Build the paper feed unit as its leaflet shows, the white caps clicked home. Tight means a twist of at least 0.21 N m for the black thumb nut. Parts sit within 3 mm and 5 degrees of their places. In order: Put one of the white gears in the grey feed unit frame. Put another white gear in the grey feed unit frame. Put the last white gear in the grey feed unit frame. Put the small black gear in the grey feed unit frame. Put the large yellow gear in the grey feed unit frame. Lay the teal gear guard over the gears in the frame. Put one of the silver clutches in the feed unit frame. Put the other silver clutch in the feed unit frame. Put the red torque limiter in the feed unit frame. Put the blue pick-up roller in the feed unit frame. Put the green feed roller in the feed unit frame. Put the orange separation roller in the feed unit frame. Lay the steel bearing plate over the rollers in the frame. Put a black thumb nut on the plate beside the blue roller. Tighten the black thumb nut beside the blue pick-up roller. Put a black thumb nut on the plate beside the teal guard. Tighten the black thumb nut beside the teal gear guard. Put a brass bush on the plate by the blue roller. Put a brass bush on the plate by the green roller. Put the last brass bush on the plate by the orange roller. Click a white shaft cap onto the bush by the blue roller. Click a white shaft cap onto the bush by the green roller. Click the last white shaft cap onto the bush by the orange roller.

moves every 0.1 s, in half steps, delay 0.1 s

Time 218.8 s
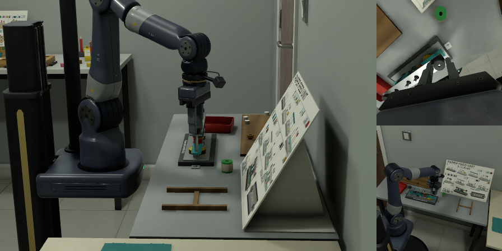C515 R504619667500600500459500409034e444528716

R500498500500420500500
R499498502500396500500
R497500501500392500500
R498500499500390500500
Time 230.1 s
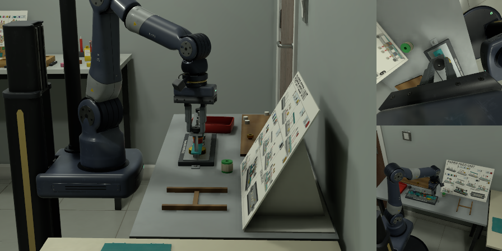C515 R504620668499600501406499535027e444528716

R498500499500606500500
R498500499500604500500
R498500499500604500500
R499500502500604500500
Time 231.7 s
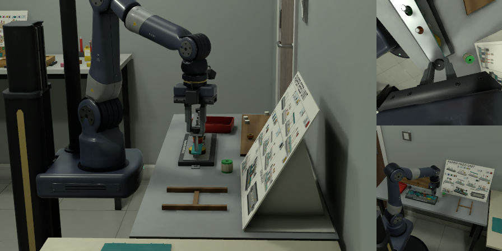C515 R504620667499600500593501464027e444528716

R499500502501604498500
R499500502500604500500
R499500502500604500500
R500500500500582500500
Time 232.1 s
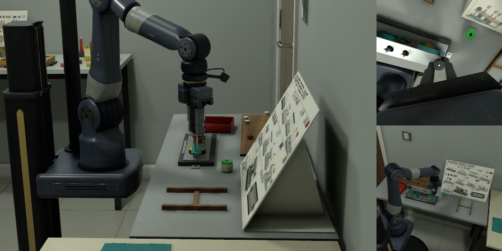C515 R504620667500600500542500409027e444528716

R500500500500556500500
R500500500500474500500
hold
hold
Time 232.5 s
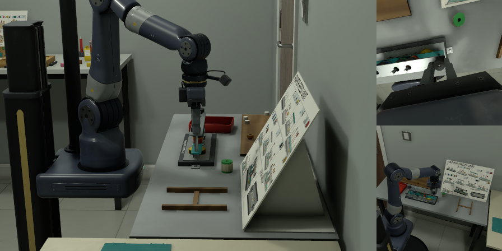C515 R504620667499600500514500401028e444528716

hold
hold
R500498500500504500500
R500498500500508500500
R500498500500512500500
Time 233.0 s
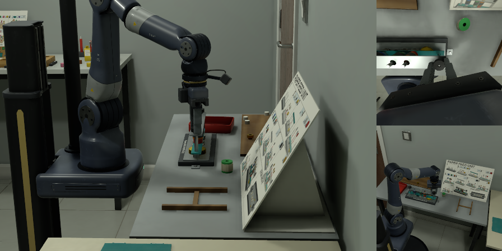C515 R504620667499600500521500402027e444528716

R498498499500514500500
R498500499500514500500
R500500500500512500500
hold
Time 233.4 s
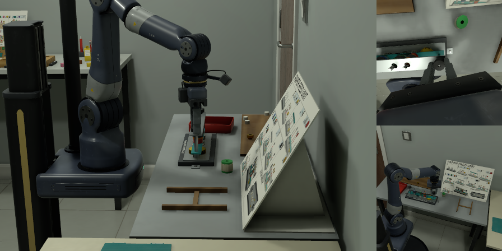C515 R504620667499600500513500401027e444528716

hold
R500500500500506500500
R500500500500510500500
hold
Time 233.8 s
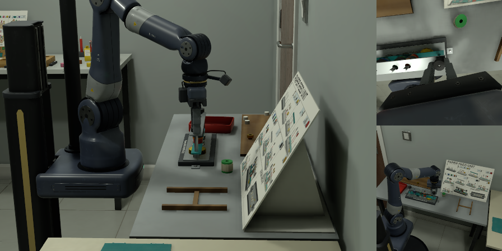C515 R504620667499600500509500400027e444528716

hold
R498500499500506500500
R498500499500508500500
hold
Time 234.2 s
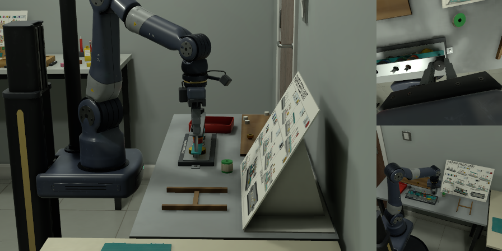C515 R504620667499600500505501400027e444528716

hold
R500498500498506499500
R500498500498510499500
hold
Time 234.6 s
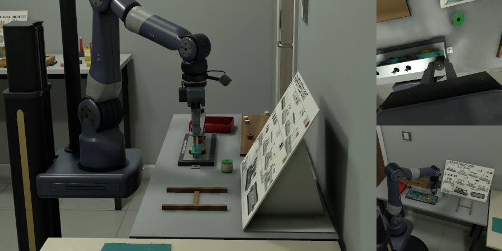C515 R504620667499600500502500400027e444528716

hold
R500500500500500500510
R500500500500500500507
hold
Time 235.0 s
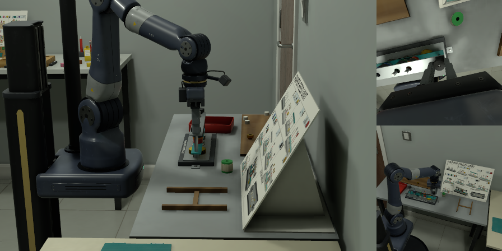C515 R504620667499600500500500400031e444528716

hold
R497498501500494500500
R497498501500454500500
R500500500500412500500
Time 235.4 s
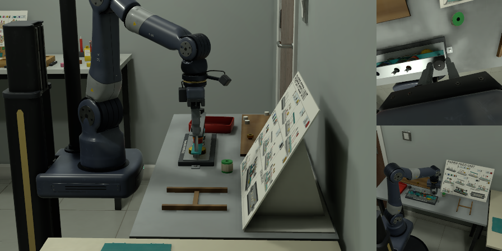C515 R504620667499600500506500400034e444528716

R500500500500392500500
R500500500500388500500
R500500500500390500500
R500500500500390500500
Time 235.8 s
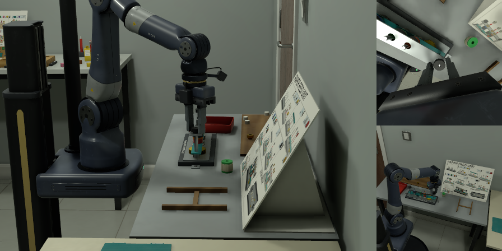C515 R504620668500600500576500435034e443528716

R498498499500390500500
R498498499499388502500
R500500500499388502500
R500500500500396500500
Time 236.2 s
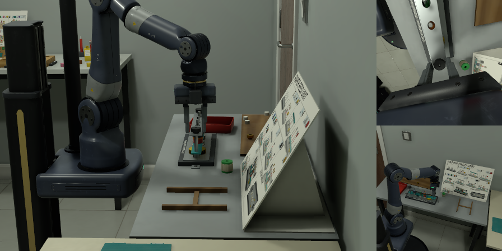C515 R504620667499600500599501513034e443528716

R500500500500434500500
hold
hold
hold
